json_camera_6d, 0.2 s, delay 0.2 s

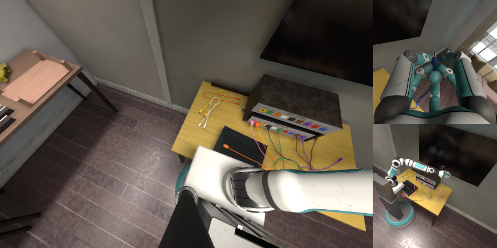R 1016 77 242, 97 -1 23, 1 100 1, 21, tips 0 -24 146, 23 -8 147, 8 8 143, 12 -17 93, -10 -6 143. Base. Camera 1638, 0 -42 -91
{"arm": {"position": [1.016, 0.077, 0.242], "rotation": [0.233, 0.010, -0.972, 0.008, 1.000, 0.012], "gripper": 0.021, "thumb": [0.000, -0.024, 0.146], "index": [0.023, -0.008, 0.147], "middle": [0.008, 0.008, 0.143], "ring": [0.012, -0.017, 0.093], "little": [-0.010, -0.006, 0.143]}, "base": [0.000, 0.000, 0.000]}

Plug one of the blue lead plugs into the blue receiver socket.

{"arm": {"position": [1.013, 0.080, 0.250], "rotation": [0.245, 0.010, -0.969, 0.008, 1.000, 0.012], "gripper": 0.007, "thumb": [0.000, -0.024, 0.146], "index": [0.023, -0.008, 0.147], "middle": [-0.003, -0.001, 0.135], "ring": [0.012, -0.017, 0.094], "little": [0.002, 0.002, 0.134]}, "base": [0.000, 0.000, 0.000]}
